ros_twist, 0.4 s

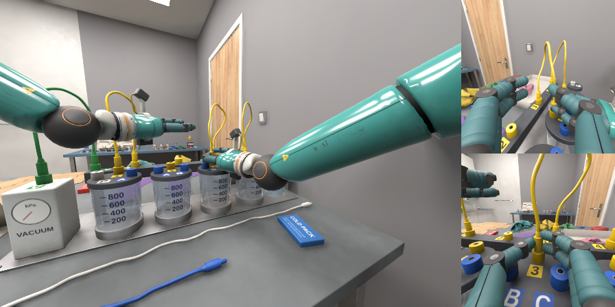R 659 193 170, 65 76 3, 76 -65 5, 6, tips 0 -12 144, 12 11 146, -12 12 146. L 614 263 257, 93 -36 3, -35 -93 -8, 31, tips 0 25 146, 12 -23 146, -12 -24 146. Base. Camera 195 21 242, 96 24 -14, 24 -97 0

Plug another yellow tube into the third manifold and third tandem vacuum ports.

right_twist: {linear: {x: 0.000, y: 0.001, z: 0.037}, angular: {x: 0.00, y: 0.00, z: 0.00}}
right_gripper: {position: 0.000}
right_thumb: {thumb_x: 0.000, thumb_y: 0.000, thumb_z: 0.000}
right_index: {index_x: 0.000, index_y: 0.000, index_z: 0.000}
right_middle: {middle_x: 0.000, middle_y: 0.000, middle_z: 0.000}
left_twist: {linear: {x: 0.000, y: 0.000, z: 0.000}, angular: {x: 0.00, y: 0.00, z: 0.00}}
left_gripper: {position: 0.032}
left_thumb: {thumb_x: 0.000, thumb_y: 0.000, thumb_z: 0.000}
left_index: {index_x: 0.000, index_y: 0.000, index_z: 0.000}
left_middle: {middle_x: 0.000, middle_y: 0.000, middle_z: 0.000}
cmd_vel: {linear: {x: 0.000, y: 0.000}, angular: {z: 0.000}}
